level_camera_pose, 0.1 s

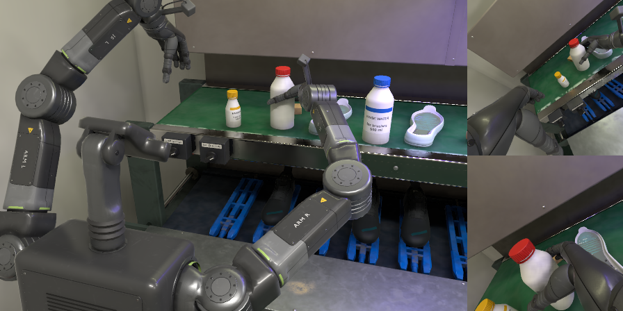R 130 458 1279, -69 39 60, 66 0 75, 96, tips 15 -12 123, 21 106 124, 4 106 125, -13 107 122, -28 104 102. L -156 324 1114, 0 100 0, -32 0 -95, 96, tips 15 12 123, 21 -106 124, 4 -106 125, -13 -107 122, -28 -104 102. Camera 854, -2 45 89, 100 4 0
R532615570431539560566500575096t500500500i500500500m500500500r500500500l500500500 L461581529500600500468500405096t500500500i500500500m500500500r500500500l500500500

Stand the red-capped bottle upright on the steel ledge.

Rt500505501i500495501m500495500r500495500l500497502
